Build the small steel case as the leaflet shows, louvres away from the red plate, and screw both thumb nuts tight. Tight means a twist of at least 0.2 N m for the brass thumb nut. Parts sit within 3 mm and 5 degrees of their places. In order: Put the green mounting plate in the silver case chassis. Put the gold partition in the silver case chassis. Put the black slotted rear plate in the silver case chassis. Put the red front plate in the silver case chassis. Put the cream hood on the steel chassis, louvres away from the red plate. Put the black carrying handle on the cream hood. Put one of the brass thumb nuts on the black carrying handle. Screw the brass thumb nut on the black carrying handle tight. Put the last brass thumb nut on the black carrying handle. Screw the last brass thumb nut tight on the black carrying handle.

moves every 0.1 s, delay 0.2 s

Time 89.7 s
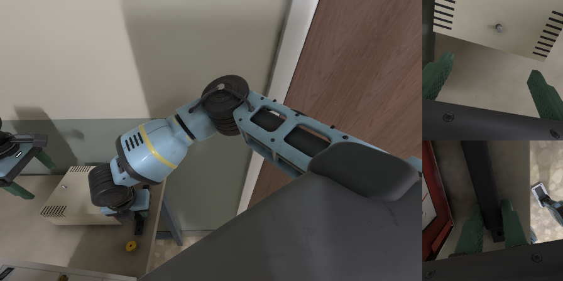C546 R444637305499599510599500512021e509550325 L378609316501600499509499400090e380548239

R500446500499493499500e508467502 L518468463499458500500e485481468
R498445501499490499500e507470501 L518467462499456500500e487482468
R495451501499486499500e505476499 L519467461499455499500e489484469
R487461503499478499500 L518466462499455499500e492484470
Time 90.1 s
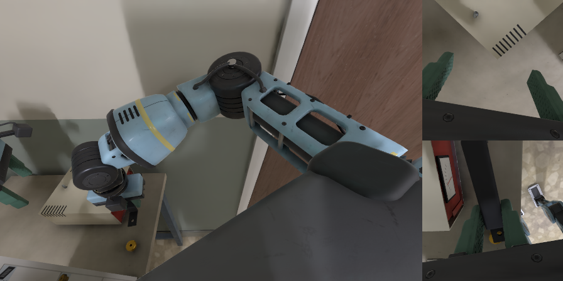C546 R443618305498600510598500520021e512539327 L385597303500600500561500420090e372541226

R479474506499471500500 L518466462499456500500e494484472
R472488508499463500500 L518468463499457500500e495486473
R467496509500457500500 L517469465500459499500e497486474
R465499510500456501500 L517469466500460499500
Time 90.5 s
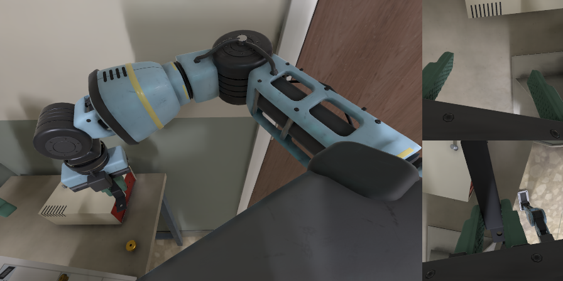C545 R439601306497600507590499544021e512532326 L392584288500600500595500468090e368534213

R465501509501456501500 L516471467499462499500
R469507508501460502500 L512478475499471500500
R474513507501466502500 L508486484499482500500
R482520506501475502500e487514489 L504493493499491499500
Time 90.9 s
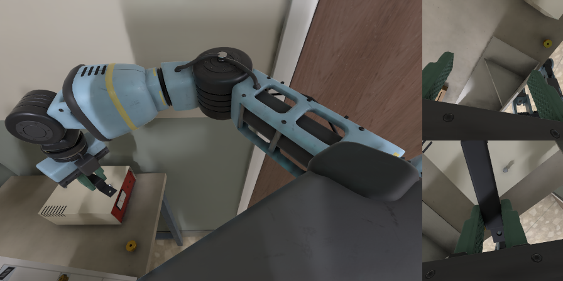C546 R424599310493600502539501592021e503538320 L400569271500600501594500535090e368529202

R490524504501484501500
R495519501501492501500
R499513500 L501501500500500500500
R500506500
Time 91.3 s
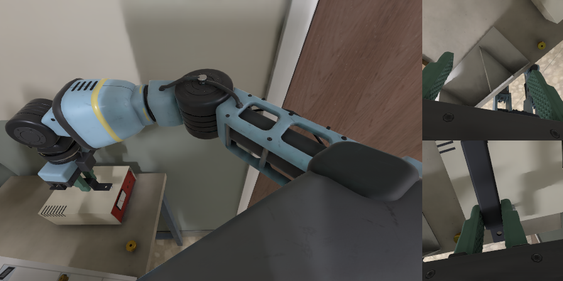C546 R415607313491600500501500600021e497545315 L402565267500600500586500551090e368527199

L500500500
hold
hold
R499500503
R498500506
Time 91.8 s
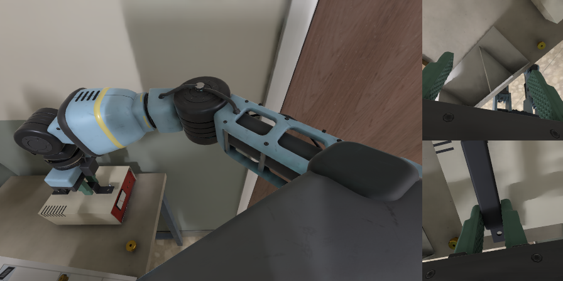C546 R415611313490599500498499600021e497547315 L402565267500600500586500551090e368527199

R496500509
R495501511
R495503511500500499500
R496504509
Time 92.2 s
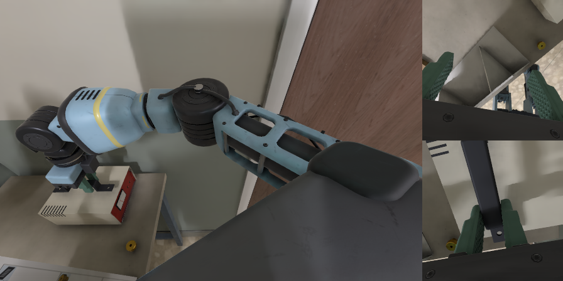C546 R414611315490600500498500600021e496547314 L402565267500600500586500551090e368527199

R497506505
R499507502
R500506500
hold
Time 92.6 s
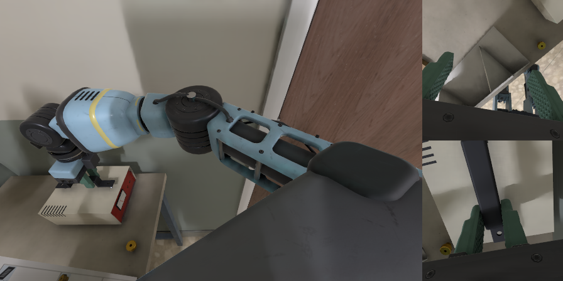C546 R412613319491600500498500600021e493549311 L402565267500600500586500551090e368527199

R500502500
hold
hold
hold
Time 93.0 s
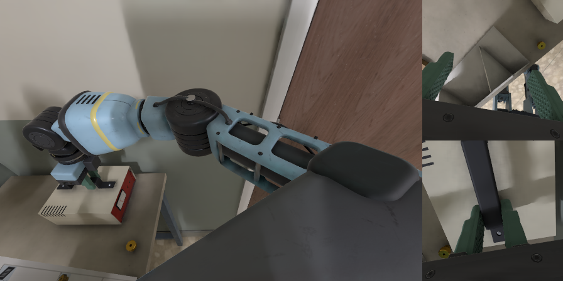C546 R412614319491600500498500600021e493550311 L402565267500600500586500551090e368527199

R501500500
R501502500
R501504500
R500506500
R500505500
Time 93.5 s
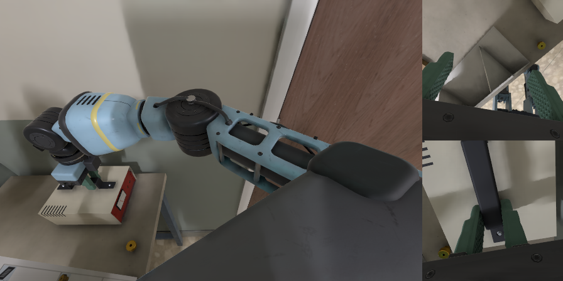C546 R412615319491600500498500600021e493551311 L402565267500600500586500551090e368527199

R500503500
R501502500
hold
hold
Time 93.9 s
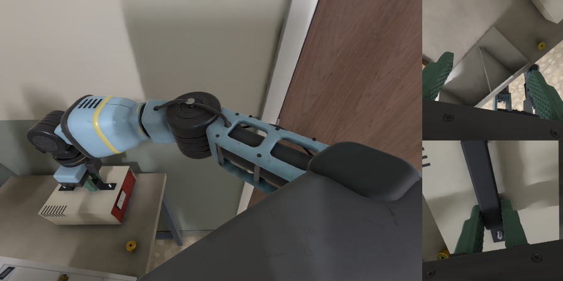C546 R412617319490600500499500600021e493552311 L402565267500600500586500551090e368527199

R500501500499500499516 L495500493
L488500484
R500496500 L478499471
R501488499 L470499459
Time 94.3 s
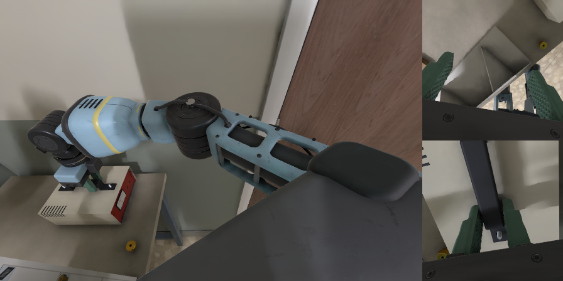C546 R412617319491600499499501600032e493552311 L400565264500600500586500551090e368528198

R504479496501497500500 L468500456
R508474491501493500519e509480511 L471501460
R517477482501486499500e515478516 L478500470
R527484473501478498500 L486500480
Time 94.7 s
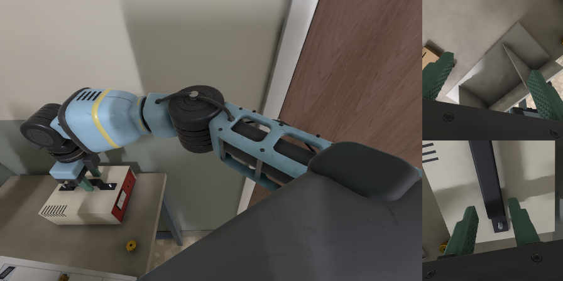C545 R413610318491600500495500600044e494549313 L388565248500600501586499551090e367534180

R536493463502470497500 L493500491
R540500458502465497500
R539510458501463497500e516497512 L500500500
R537518461501464496500e510501508
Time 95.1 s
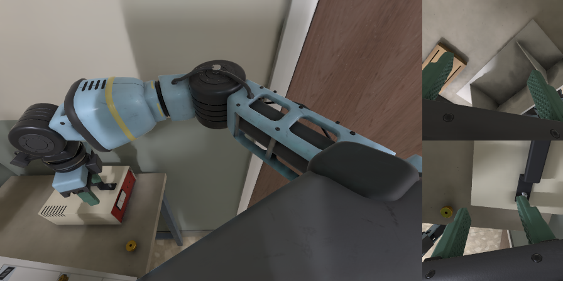C546 R426605304494600500459497591056e503542320 L383565240500600501586500551090e369538169

R532528466501465496500e505510504
R525534472500468497500e501517502
R516527481500477498500
R510519489500486498500
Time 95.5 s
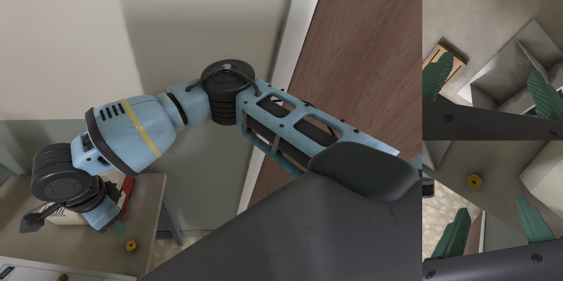C546 R441614289498600500418498558056e508543325 L383565240500600500586500551090e369538170

R504508495
R502503498499498500500
hold
R500500501
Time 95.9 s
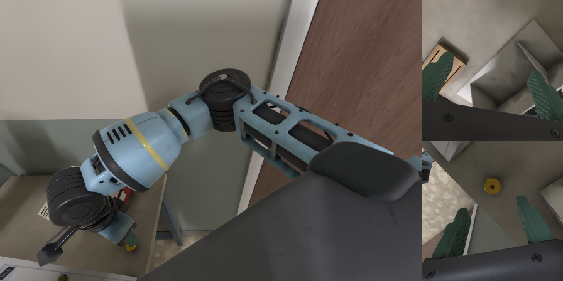C546 R445621284500600500409500542056e507547324 L383565240500600500586500551090e369538169

R499500501
R499506500
R499514499
R499525500
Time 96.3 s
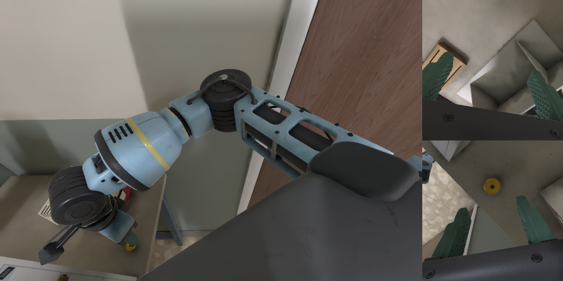C546 R444621285500600500409500541056e508547325 L383565240500600500586500551090e369538169

R499532500
R499531500
R499525500e496511496
R500517500e497506497
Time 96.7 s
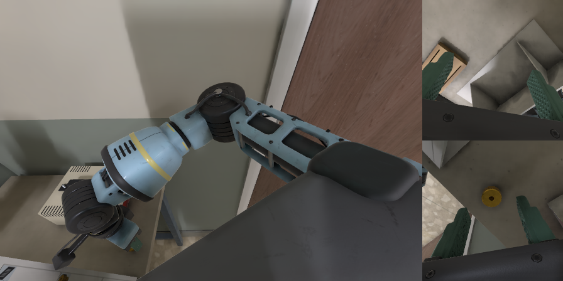C546 R444631284500600500409500541056e507554323 L383565240500600500586500551090e369538169

R500510500
R500505500
hold
hold
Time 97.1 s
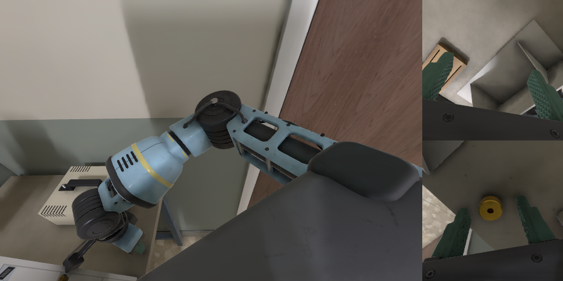C546 R444639285500600500409500542056e506557322 L383565240500600500586500551090e369538169

R500500500500500500460
R500500500500500500460
R500500500500500500460
R500500500500500500462
hold
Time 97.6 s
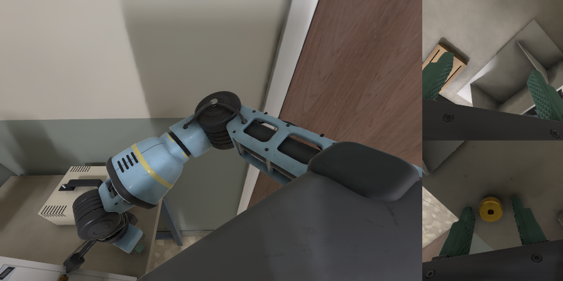C546 R444639284500600500409500542045e506558322 L383565240500600500586500551090e369538169

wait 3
R500496500
R500490501
R498478503
R497467506500501500500
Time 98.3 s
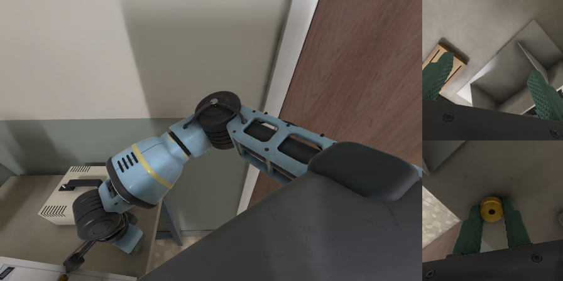C546 R444639284500600500409500541025e506558322 L383565240500600500586500551090e369538169

R494453510500502500500
R491445514500503500500e503468503
R489445519500503499500
R486452523500503499500
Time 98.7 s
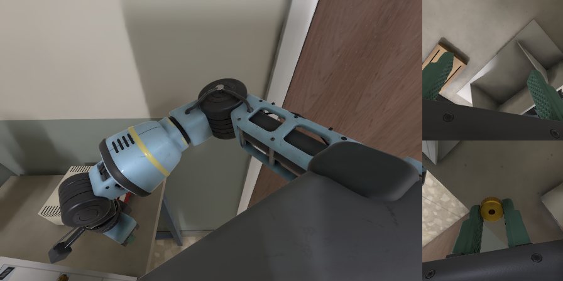C546 R442625287499600500410500543025e507550324 L383565240500600500586500551090e369538169

R481465531500503500500
R476478539501503500500
R472491546501503500500e488500491
R470501549e483505487
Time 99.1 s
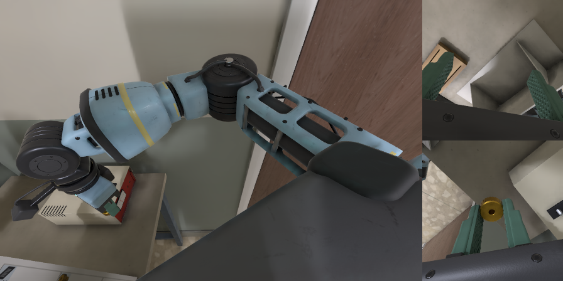C546 R437606296500600500411500546025e508540324 L383565240500600500586500551090e369538169

R476507540500502501500
R485510526
R492510514
R497509505
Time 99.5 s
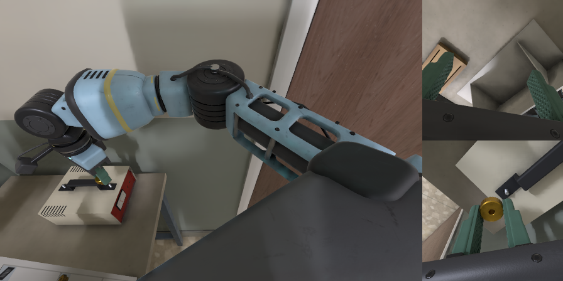C546 R425603316501600499413501550025e502542319 L383565240500600500586500551090e369537169

R499505501501500500500
hold
hold
hold
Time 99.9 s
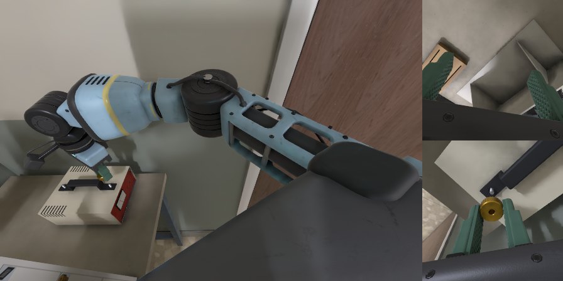C546 R423606320500600500414500550025e500545318 L383565240500600500586500551090e369537169

R500502499
R500505499
R500509499
R500512499
R500514500
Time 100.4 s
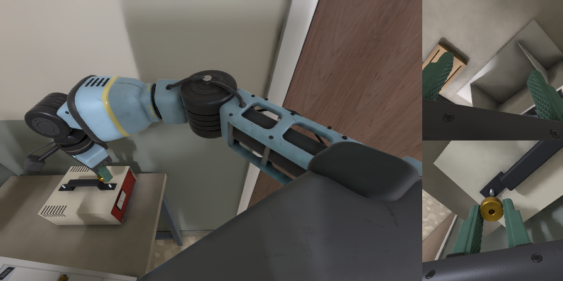C546 R423607320500600500414500551025e499545318 L383565240500600500586500551090e369538169

R500513500
R500511500
R500509500
R500506499
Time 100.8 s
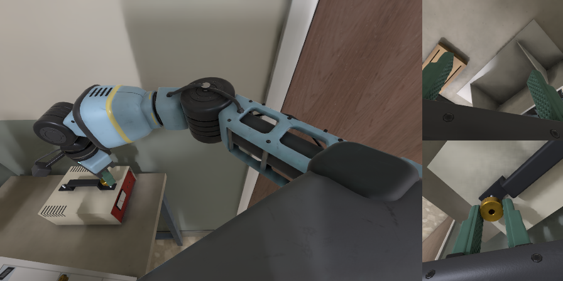C546 R423612320500600500414500551025e499548317 L383565240500600500586500551090e369538169

R500503499
hold
hold
R500503499500516500500e500498500
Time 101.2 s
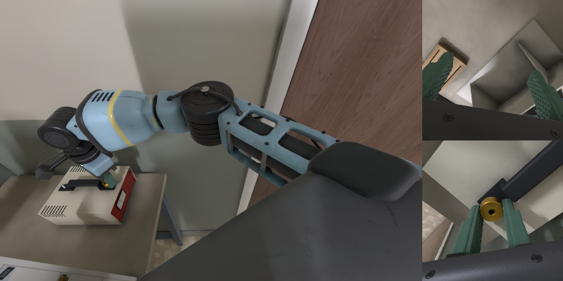C546 R423615320500600500414500551025e499550317 L383565240500600500586500551090e369538169

R501503498500533500500
R501503498500545500500
R501503497499552500500e500499500
R501502497499556500500
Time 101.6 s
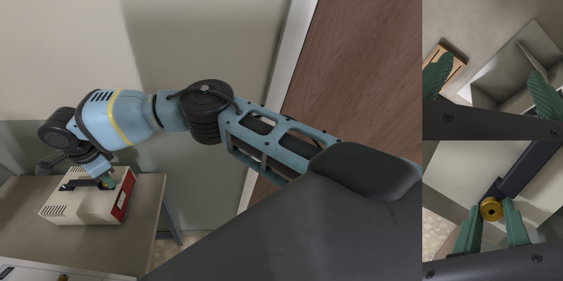C546 R423615320500600501428499570025e499549317 L383565240500600500586500551090e369538169

R500502497500556500500
R500502497500557500500e499498499
R499502497500559500500
R499501497500559500500
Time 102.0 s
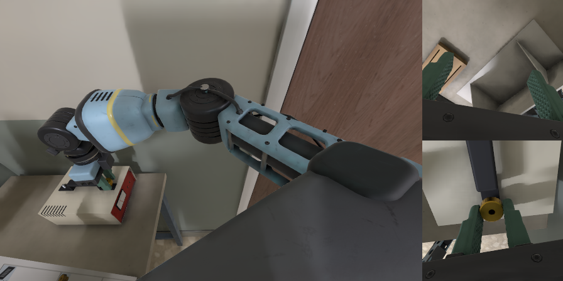C546 R423615319500600500490500600025e499549317 L383565240500600500586500551090e369538169

R499501497500556500514e499497499
R500501498500527500505
R501500499500489500500
R501500500499461500500
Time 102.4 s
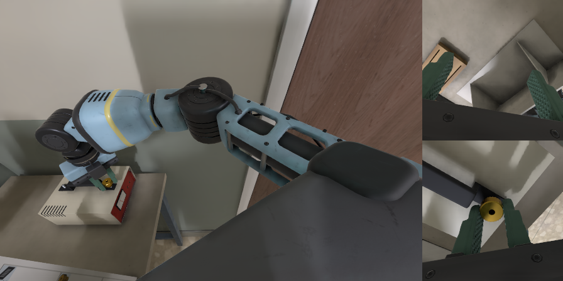C546 R423615318500600500577499564025e498547317 L383565240500600500586500551090e369538169

R502500500499447500500e502501502
R501500501500443500500
R500499503500443500500
R500500503500444500500e500502500
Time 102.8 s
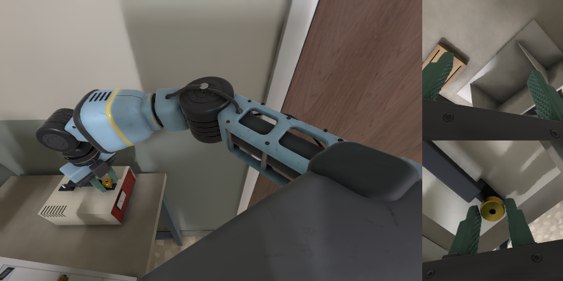C546 R423615318500600500542500591030e499548317 L383565240500600500586500551090e369538169

R500500503500444500500
R499500502500444500500
R499501501500445500500e498502499
R499500501500466500470
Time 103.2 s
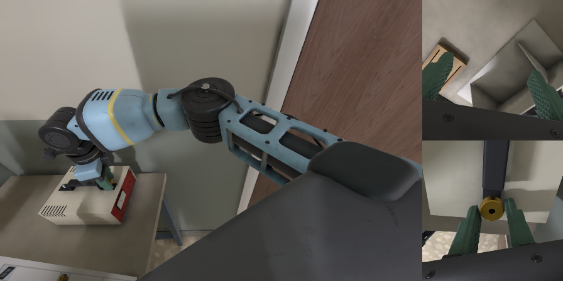C546 R423615320500600500459500591030e499549318 L383565241500600500586500551090e369538169

R500499500500503500500
R501500498500533500500
R501500498500548500500e500497501
R501500497500554500500
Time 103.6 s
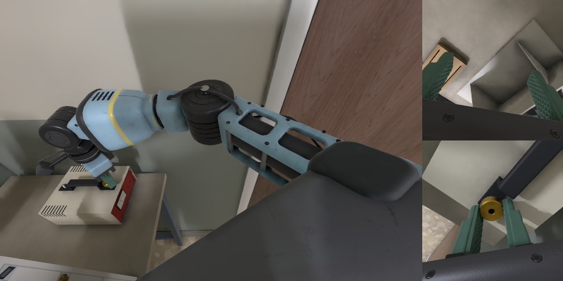C546 R423615320500600500424500565025e499549317 L383565241500600500586500551090e369538169

R501500497500556500500
R500500497500556500500e499497499
R500500497500557500500
R499500497500558500500
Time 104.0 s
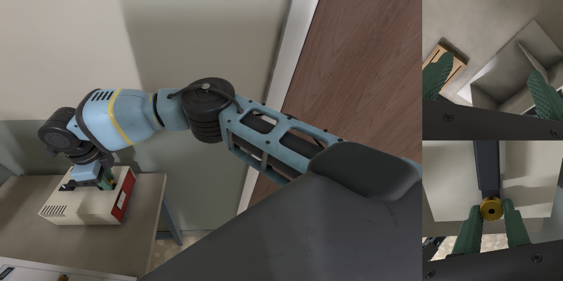C546 R423615319500600500492500600025e500548318 L383565240500600500586500551090e369538169

R499500497500558500500e498497498
R499500498500543500514
R500500499500506500505
R501500500500472500500
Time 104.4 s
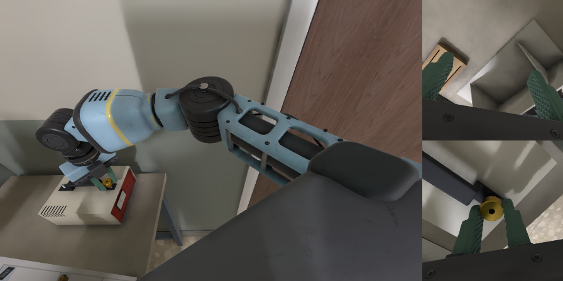C546 R423615318500600500571500570025e499547317 L383565240500600500586500551090e369538169

R501500502500452500500e502501502
R501501503500445500500
R501500503500444500500
R500500502500444500500e500501500
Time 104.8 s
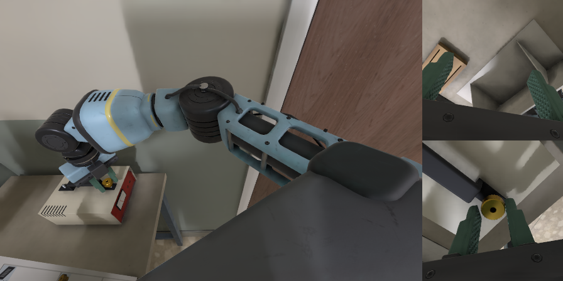C545 R423615318500600500560500580030e499548317 L383565240500600500586500551090e369538169

R500500502500444500500
R499500502500444500500
R499501502500444499500e498502498
R498500502500451500470
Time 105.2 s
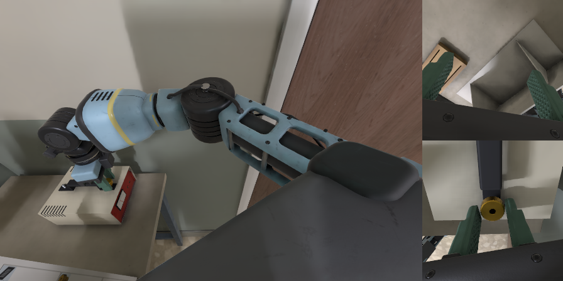C546 R423615319500600500479500598030e500548318 L383565240500600500586500551090e369537169

R499499501500484500500
R501500500500520500500
R502500499500543500500e501496501
R502500498500552500500
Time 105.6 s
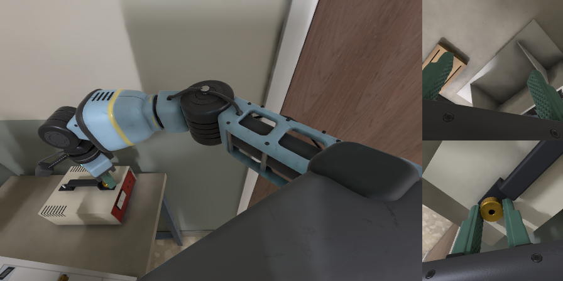C546 R423615320500600500421500561025e499549317 L383565240500600500586500551090e369538169

R502500498500555500500
R501500497500556500500e500497500
R501500497500557499500
R500500497500558499500
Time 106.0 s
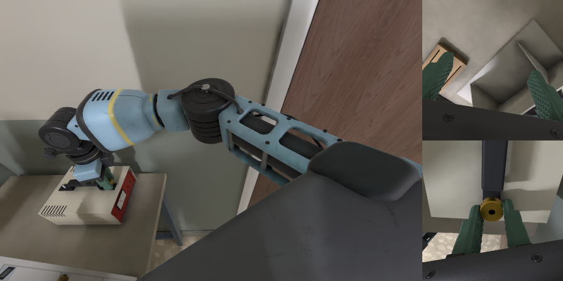C546 R423615319499600500481500598025e500549318 L383565240500600500586500551090e369538169

R500500497500558500500e498497499
R500500497500556500514
R500500498500526500505
R500500500500487500500
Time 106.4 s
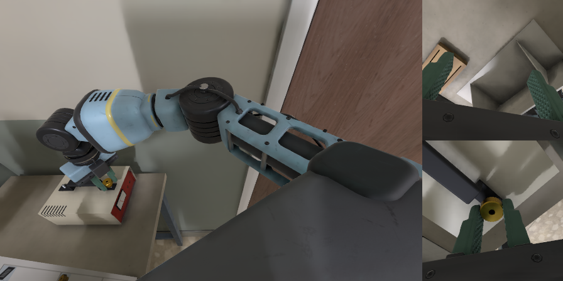C546 R423615319500600500563500578025e499548317 L383565240500600500586500551090e369538169

R501500501500460500500e501500501
R501500502500447500500
R501500503500443500500
R501501502500444499500e500501500
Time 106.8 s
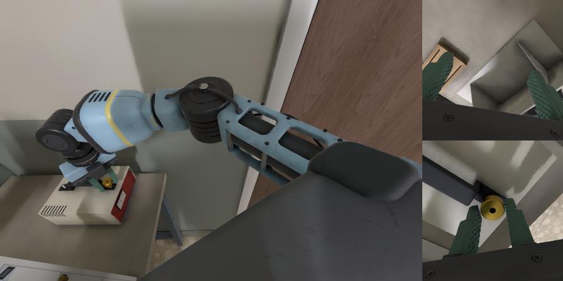C546 R423615318500600500567500574030e499548317 L383565240500600500586500551090e369538169

R500500502500444500500
R499500502500444500500
R499500502500444500500e499502499
R498500502500445500500
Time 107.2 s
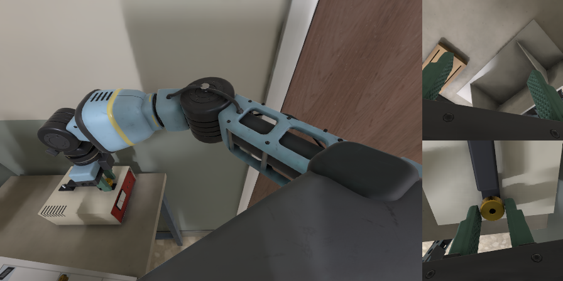C546 R423615319500600500479500598030e499548318 L383565240500600500586500551090e369538169

R499499501500466500470
R501501499500503500500
R501500499500533500500e500496501
R501500498500548500500
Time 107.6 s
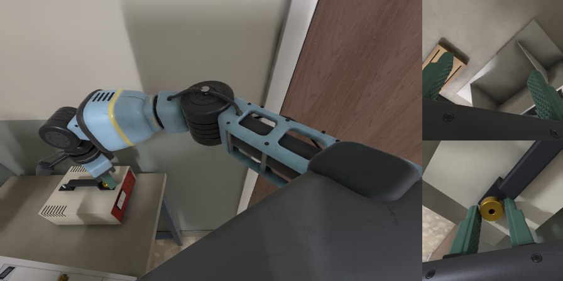C546 R423615320500600500420500560025e499550317 L383565240500600500586500551090e369538169

R501500498500554500500
R501500497500556500500e500497500
R501500497500556500500
R500500497500557500500
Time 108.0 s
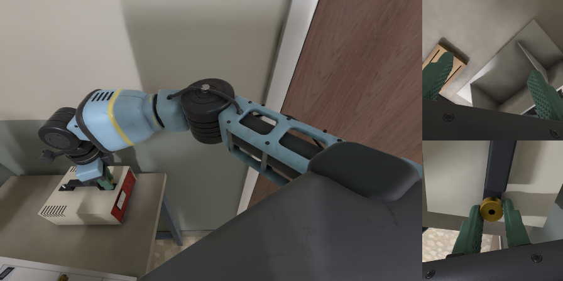C546 R423615319500600500471500596025e499549317 L383565240500600500586500551090e369538169

R500500497500558500500e498497499
R499500497500559500500
R499500497500549500500
R500500498500527500500
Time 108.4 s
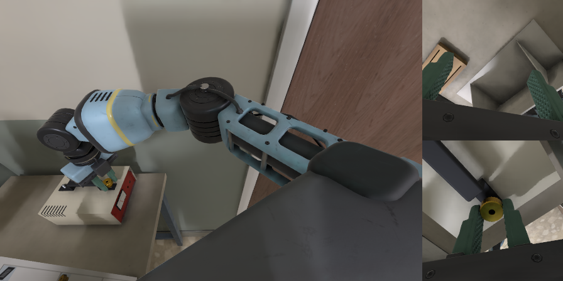C546 R423615319500600500545500589025e499548317 L383565240500600500586500551090e369538169

hold
hold
R501500499500483500514
R501500500500466500505e501499500
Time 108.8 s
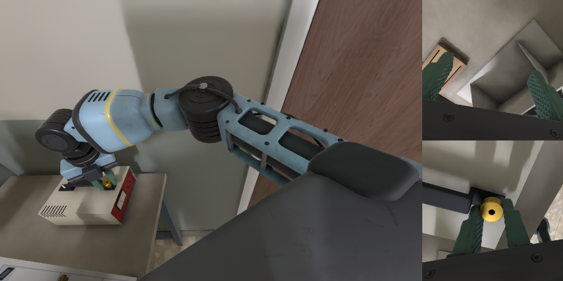C546 R423615318500600500586500551025e499547317 L383565240500600500586500551090e369537169

R501500501500453500500
R501500503500445500500
R501502503500443499500e501502501
R500500503500444500500
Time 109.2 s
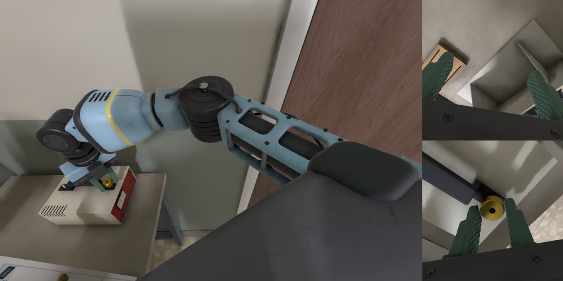C545 R423615319500600500556500583030e499548317 L383565241500600500586500551090e369538170

R500499502500444500500
R500500502500445500500e500501499
R499501502500444500500
R498500502500445500470
